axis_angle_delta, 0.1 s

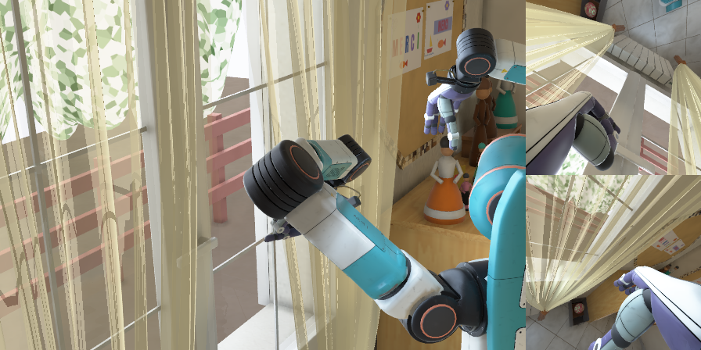R 382 10 1525, 0 0 -100, 100 0 0, 93, tips 15 -10 122, 21 103 119, 4 105 123, -13 105 119, -28 101 98. L 308 406 1375, -18 93 -31, -59 15 80, 0, tips 22 -45 80, 18 -49 119, 6 -37 87, -9 -31 78, -20 -32 71. Camera -1056 698 1976, 93 -19 -32, -22 -98 -4

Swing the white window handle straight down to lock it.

right position: 0.0 0.0 0.0
left position: -0.2 1.5 -0.8; rotation: 0.53 0.72 -0.45 9.0; thumb: -0.1 0.0 0.0; index: 0.0 0.0 0.0; middle: 0.0 0.0 0.0; ring: 0.0 0.0 0.0; little: 0.0 0.0 0.0
